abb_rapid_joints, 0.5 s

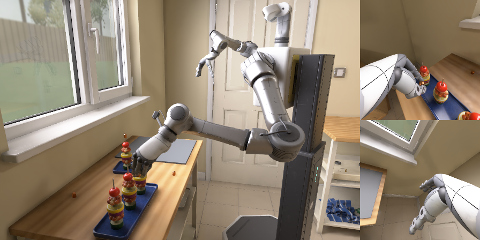R joints 91 50 -58 111 -111 96 -104, 559 -58 430, 0 0 -100, 100 0 0, 104, tips 9 -10 133, 25 112 135, 7 113 135, -11 113 131. L joints -42 37 42 119 21 -72 93, 186 783 172, 41 9 -91, 22 -98 0, 3, tips 16 -34 134, 18 -60 135, 7 -48 72, -11 -45 64. Torso joints 787. Base. Camera -397 1192 536, 67 -70 -26, -73 -69 -1
T_ROB_R: MoveAbsJ [90.8,50.3,-58.1,110.9,-110.9,95.6,-103.7], vmax, fine, tool0;
T_ROB_R: g_MoveTo 103.7;
T_ROB_R: Set_thumb [8.8,-10.0,133.1];
T_ROB_R: Set_index [24.9,112.2,134.9];
T_ROB_R: Set_middle [6.5,112.7,135.3];
T_ROB_R: Set_ring [-11.4,113.1,131.3];
T_ROB_L: MoveAbsJ [-42.1,37.1,42.0,118.7,20.9,-72.3,92.8], vmax, fine, tool0;
T_ROB_L: g_MoveTo 3.5;
T_ROB_L: Set_thumb [15.9,-34.2,133.8];
T_ROB_L: Set_index [17.7,-60.3,135.4];
T_ROB_L: Set_middle [6.7,-47.6,71.9];
T_ROB_L: Set_ring [-10.6,-45.1,63.6];
Set_torso [787.5];
Set_base [0.0,0.0,0.0];

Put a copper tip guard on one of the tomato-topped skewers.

T_ROB_R: MoveAbsJ [90.7,50.4,-58.1,111.0,-110.9,95.6,-103.7], vmax, fine, tool0;
T_ROB_L: MoveAbsJ [-40.1,43.7,46.6,111.6,25.3,-75.4,93.2], vmax, fine, tool0;
T_ROB_L: g_MoveTo 0.0;
T_ROB_L: Set_thumb [16.9,-44.8,131.3];
T_ROB_L: Set_index [19.1,-49.6,131.8];
T_ROB_L: Set_middle [6.7,-48.9,68.5];
T_ROB_L: Set_ring [-10.6,-46.4,60.5];
